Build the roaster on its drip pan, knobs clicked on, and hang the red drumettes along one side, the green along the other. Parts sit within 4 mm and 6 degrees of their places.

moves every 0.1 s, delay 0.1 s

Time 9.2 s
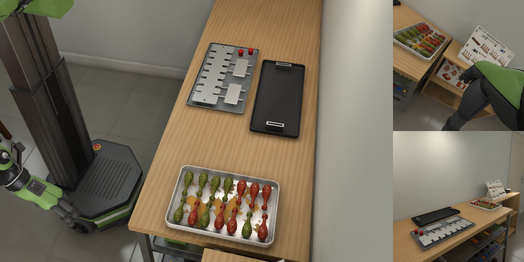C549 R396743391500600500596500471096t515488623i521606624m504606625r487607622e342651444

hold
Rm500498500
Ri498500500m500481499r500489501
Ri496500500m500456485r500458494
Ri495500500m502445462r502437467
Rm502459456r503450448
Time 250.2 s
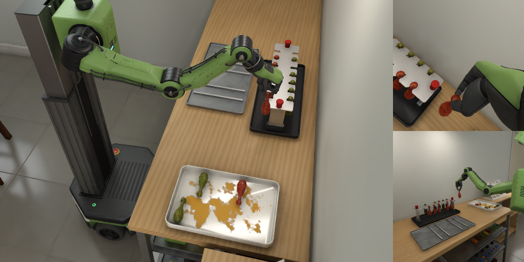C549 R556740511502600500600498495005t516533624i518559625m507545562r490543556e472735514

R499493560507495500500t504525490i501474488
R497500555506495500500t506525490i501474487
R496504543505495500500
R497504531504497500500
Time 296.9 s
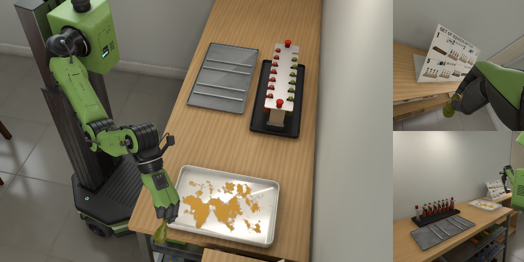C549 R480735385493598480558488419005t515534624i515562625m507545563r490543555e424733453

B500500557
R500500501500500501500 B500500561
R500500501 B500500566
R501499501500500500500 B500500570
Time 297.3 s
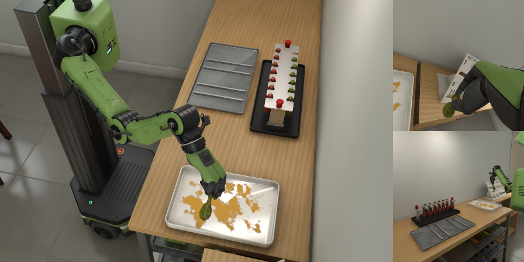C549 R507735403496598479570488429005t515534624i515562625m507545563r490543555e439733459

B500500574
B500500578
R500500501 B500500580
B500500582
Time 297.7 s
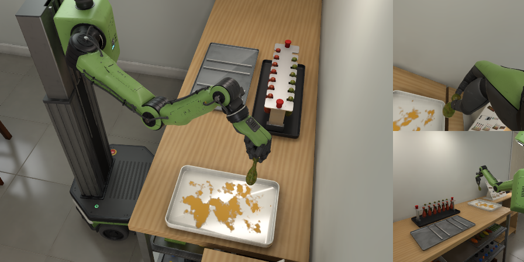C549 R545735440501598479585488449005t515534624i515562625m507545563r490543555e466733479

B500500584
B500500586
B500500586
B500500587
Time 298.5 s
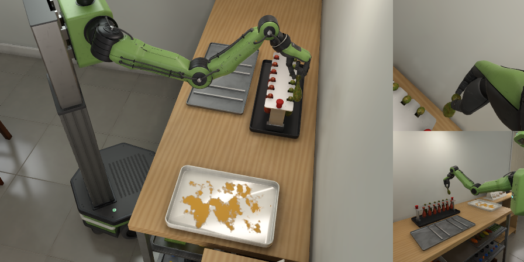C549 R584735530511598482599488495005t515534624i515562625m507545563r490543555e495733525

B500500580
B500500577
B500500574
B500500570
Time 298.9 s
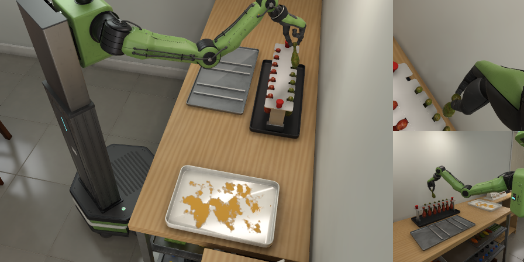C549 R587735584515598486597488521005t515534624i515562625m507545563r490543555e502733560

B500500566
B500500562
B500500558
R500499499 B500500552
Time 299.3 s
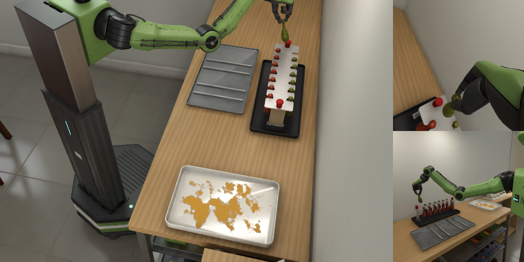C549 R580735623518598489591488539005t515534624i515562625m507545563r490543555e502733583

B500500546
B500500540
B500500535
B500500529
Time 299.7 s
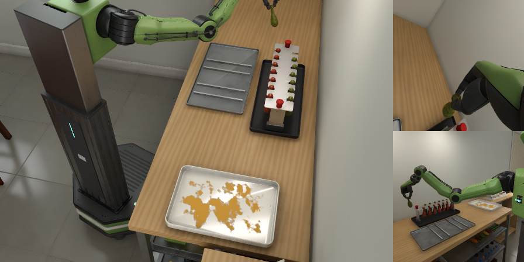C549 R572735645519598491587488549005t515534624i515562625m507545563r490543555e499733595

B500500522
R500500499 B500500516
R500500498 B500500510
hold
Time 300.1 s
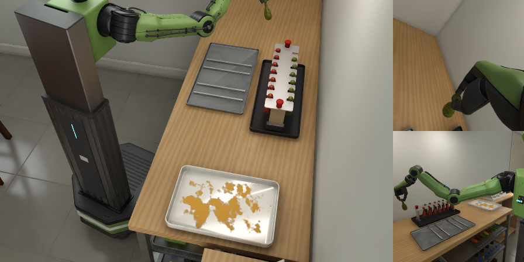C549 R567735657520598492583488554005t515534624i515562625m507545563r490543555e497733604

hold
R500499500
hold
hold
R507499493502504501500
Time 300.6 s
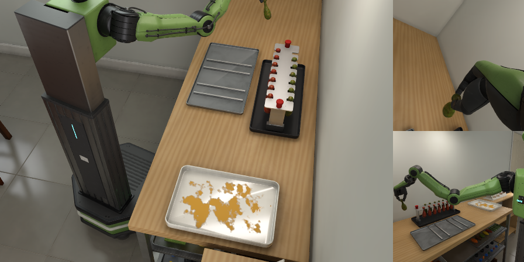C549 R567735657519598492583488554005t515534624i515562625m507545563r490543555e497733604

R517499485504509502500
R528499474507514502500
R535499466509519503500
R539498458510522503500
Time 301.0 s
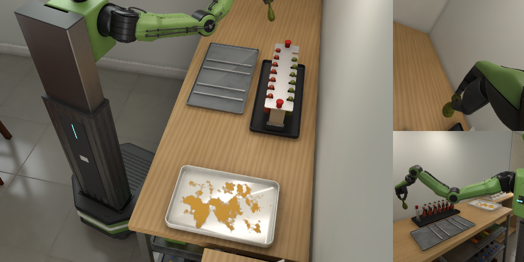C549 R575735649516599496591487539005t515534624i515562625m507545563r490543555e501729599

R539498453511524503500t501514495i502486495
R538499449512524502500t501513496i502487496
R536499447512524501500t502516495i503484495
R533502446512524501500t501514495i502486495
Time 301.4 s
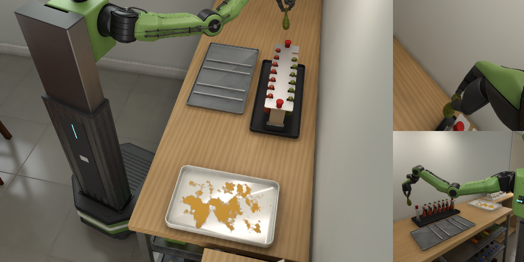C549 R592734629512599508599488503005t515534624i515562625m507545563r490543555e507722589

R530504446512523501500t501513496i502487496
R525506448510522501500
R520507452509520501500t502516495i503485495
R515506462507515500500t502514496i502487496
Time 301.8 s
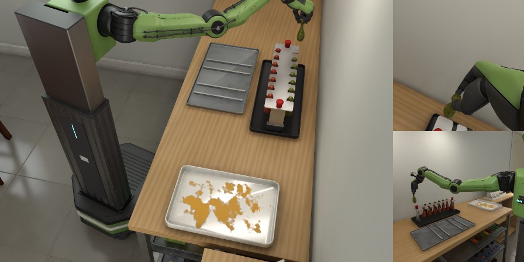C549 R605736607514597520595493469005t515534624i516562625m507545563r490543555e510718579

R510504473505511500500t502513496
R504501487
R500500496
hold
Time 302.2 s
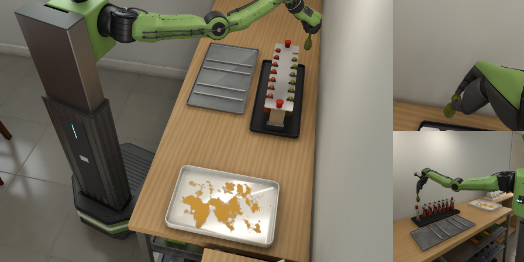C549 R609738598517595525590496456005t515534624i516562625m507545563r490543555e510717576

hold
R500509502500501500500
R499520503499503500500
R499533505499504501500
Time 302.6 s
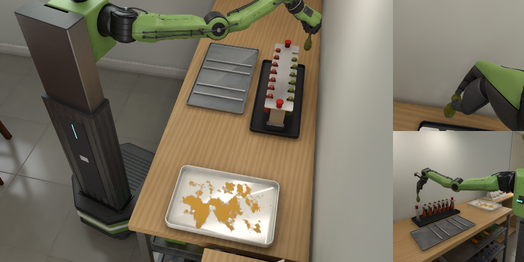C549 R609740598517595524589495455005t515534624i516562625m507545563r490543555e510719576

R499540505499504501500
R496541504499505501500
R493537503499506501500
R490529503500507501500
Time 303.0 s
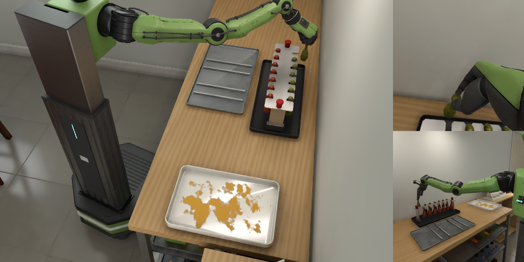C549 R608755599517596522586496450005t515534624i516562625m507545563r490543555e509725576

R487521503500508501500
R485511504500507500500
R485504504500506500500
R486502503500505500500
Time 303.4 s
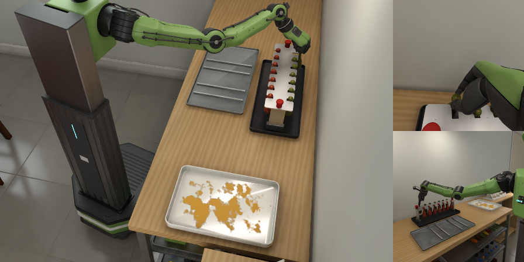C549 R603765601519596520581496441005t515534624i516562625m507545563r490543555e507734574

R488503502500504500500t501510497i502490497
R493503502t500503499i500497499
Rt500499500i500501500
R500499500500500501500t500498500i499502500
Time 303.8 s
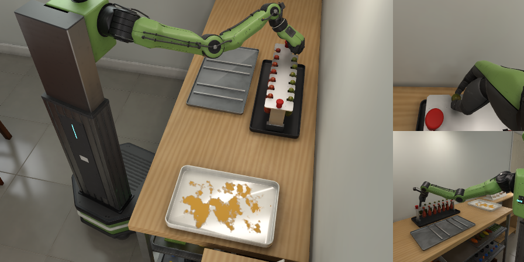C549 R598766602520596519577496436006t515533625i516563626m507545563r490543555e506739573

Rt500497500i500503500
Rt500496500i500504500
R499500500t500492500i500506500m500498503r500498505
Rm500499506r500499505
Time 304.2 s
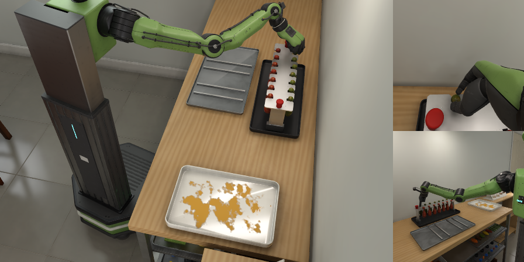C549 R598766602520596519577497436012t515529625i515567626m507545563r490543555e506738573

Rr500499505
Rm500500506r500499506
Rm500500506
R500500500m500500502r500499504
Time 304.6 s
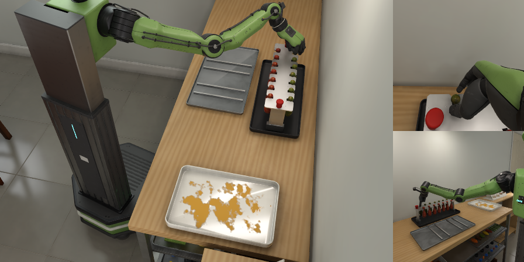C549 R598766602520596519577497436019t515524625i515571626m507544569r490541562e506738573

Rm500500502
Rm500500502
hold
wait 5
R500489501
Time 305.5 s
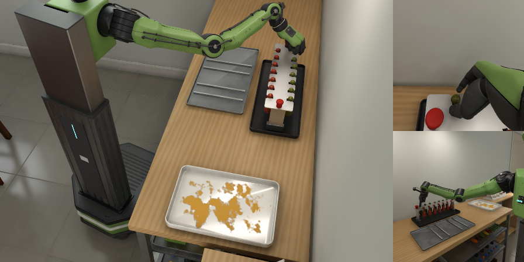C549 R598766602520596519577497436019t515523625i515571626m507544574r490540566e506738573

R500479500500499500500
R499474494495494501500
R497476488489489504500
R496486481483484506500
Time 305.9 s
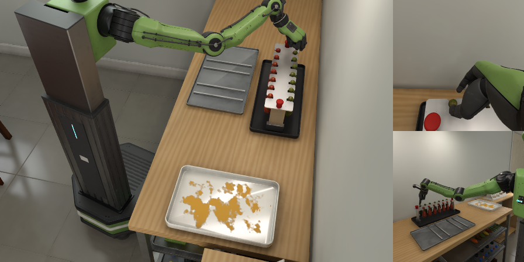C549 R598758600517597515581495441019t515523625i515571626m507544574r490540566e507734572

R495496477479481508500
R495502475477479509500
R495501475477479510500
R495500476478480510500
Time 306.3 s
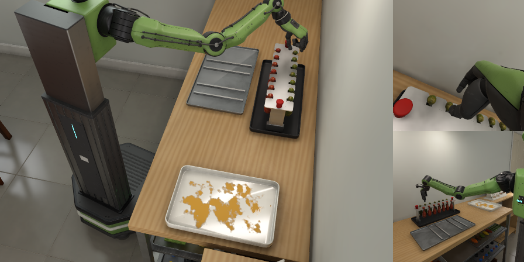C549 R596756589505599487595491469019t515523625i515571626m507544574r490540566e508733568

R495499477480482509500
R496498482484487507500
R497498488489491505500
R499499494494495503500
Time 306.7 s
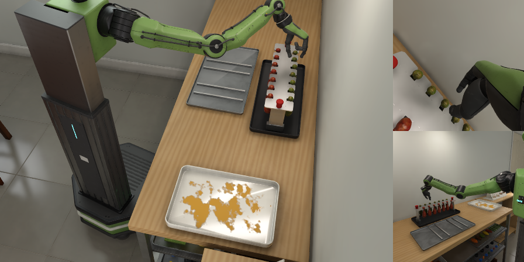C549 R594755579499593462600498493019t515523625i515571626m507544574r490540566e508733565

hold
R500500500
hold
R500501500
R501508500
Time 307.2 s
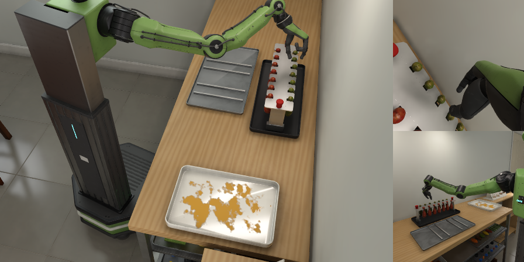C549 R594755578499591459600499496019t515523625i515571626m507544574r490540566e508733565

R502517500499500500500
R502521500
R502520501
R500516501
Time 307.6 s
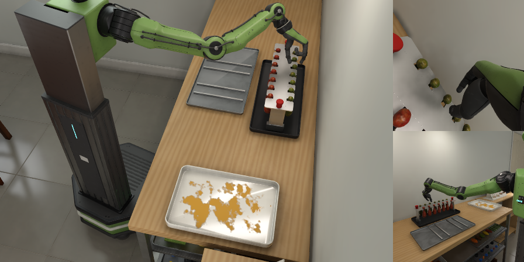C549 R595763578499591458600499496019t515523625i515571626m507544574r490540566e507736565

R499511501
R499506500500500500500
hold
hold
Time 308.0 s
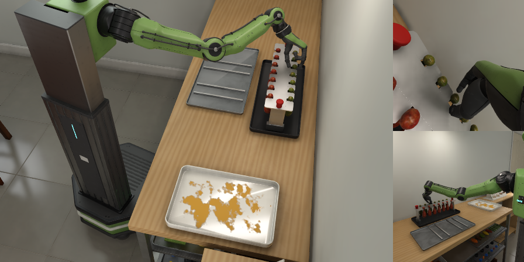C549 R594766578499591458600500496019t515523625i515571626m507544574r490540566e507737565

R500499500t500505500i500495500
Rt500506500i500494500
Ri500494500
Rt500505500i500494500
Rt500504500i500494500
